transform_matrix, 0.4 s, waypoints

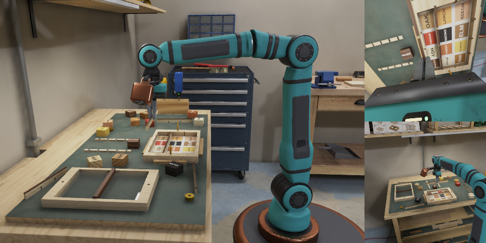R 635 107 145, 0 0 -100, -100 2 0, 4. Base. Camera 443 1218 466, 7 -95 -29, -100 -7 -1
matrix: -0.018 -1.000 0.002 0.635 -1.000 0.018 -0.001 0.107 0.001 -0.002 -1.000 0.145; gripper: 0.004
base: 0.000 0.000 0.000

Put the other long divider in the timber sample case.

matrix: -0.019 -1.000 -0.001 0.540 -1.000 0.019 0.000 0.108 0.000 0.001 -1.000 0.115; gripper: 0.000
